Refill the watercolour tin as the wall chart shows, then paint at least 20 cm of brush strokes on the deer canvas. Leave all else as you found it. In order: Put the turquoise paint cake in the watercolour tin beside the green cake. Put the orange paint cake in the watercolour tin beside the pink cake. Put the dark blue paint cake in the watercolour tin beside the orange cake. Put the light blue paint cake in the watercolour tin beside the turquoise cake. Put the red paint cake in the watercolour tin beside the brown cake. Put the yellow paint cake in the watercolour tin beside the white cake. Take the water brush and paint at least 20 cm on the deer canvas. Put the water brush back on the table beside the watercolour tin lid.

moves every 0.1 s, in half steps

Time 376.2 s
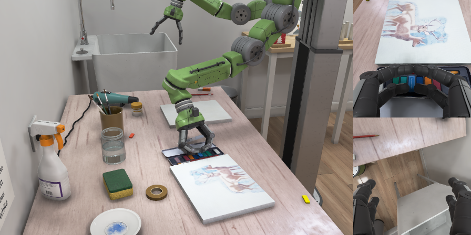C525 R484585674469595491405470510126t518426647i518574647m482574647r482426647e573559679 L515641488532577445408512464000t518508630i518495630m482488631r482511631e561574558

hold
hold
L502496500
L502492500
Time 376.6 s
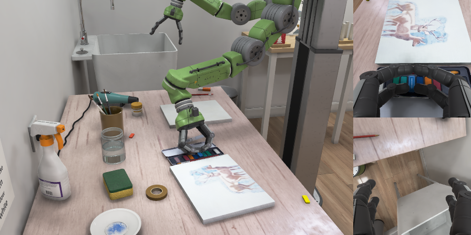C525 R484585674469595491405470510126t518426647i518574647m482574647r482426647e573559679 L515641488532577445408513464000t518508630i518495630m482488631r482511631e561574558

L502492500
L503494503
L503498503
L503502503500502500500
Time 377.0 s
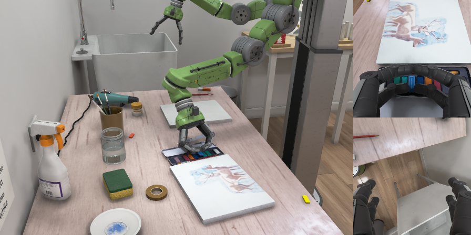C525 R484585674469595491405470510126t518426647i518574647m482574647r482426647e573559679 L515640488532577445408513464000t518508630i518495630m482488631r482511631e562574558

L501504502
hold
L500498502
L498498501
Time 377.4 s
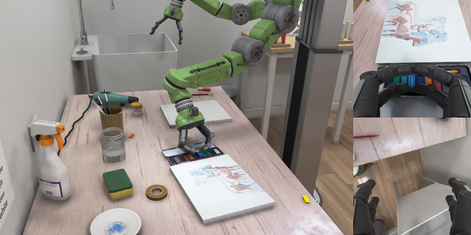C525 R484585674469595491405470510126t518426647i518574647m482574647r482426647e573559679 L515641488532577445407513465000t518508630i518495630m482488631r482511631e562574558

L498500501
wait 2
L502500500
Lt500501500i500499500m500502498r500498499
Lt500505500i500493500m500498499r500502499
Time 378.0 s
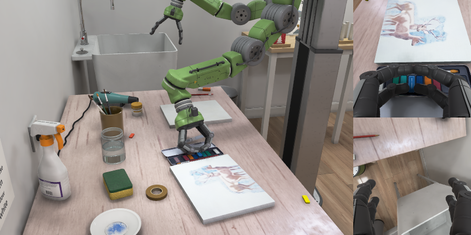C525 R484585674469595491405470510126t518426647i518574647m482574647r482426647e573559679 L514641488532577445407513465000t518508630i518495630m482488631r482511631e561574558

Lt500508501i500489501m500496500r500505500
Lm500495500r500506500
Lr500506501
Lm500498500r500506501
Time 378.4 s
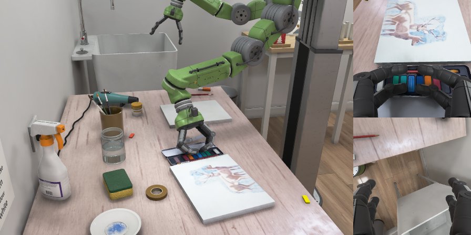C525 R484585674469595491405470510126t518426647i518574647m482574647r482426647e573559679 L514641488532577445407513465015t518516631i518485631m482484631r482514629e561574558

Lr500505502
hold
Lr500504502
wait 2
L502476499496502499500t500506500i500494500m500495500r500509502
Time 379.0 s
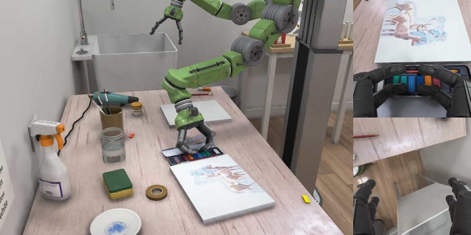C525 R484585674469595491405470510126t518426647i518574647m482574647r482426647e573559679 L514641488532577445407513465017t518516631i518484631m482483631r482517630e561574558

L501452496490508498500t500511500i500489500m500489500r500516502
L503440488477520486500r500510500
L507440481466530471500r500504499
L505442481462534460500r500499499
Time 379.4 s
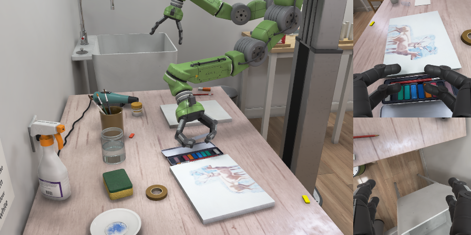C525 R484585674469595491405470510126t518426647i518574647m482574647r482426647e573559679 L515629485530564430405518475037t518527631i518474631m482473631r482529631e565576562

L500444482462536454500
L497448485462534452500
L497448489462530452500
L495446495461528449500
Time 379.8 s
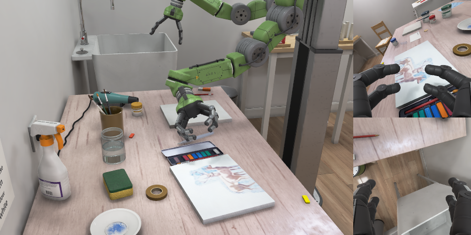C525 R484585674469595491405470510126t518426647i518574647m482574647r482426647e573559679 L514617481527532409412546490039t518527631i518473631m482472631r482528631e567578566

L494444499461528447500
L491444504461526447500
L488444507459522447500
L485446513457520446500
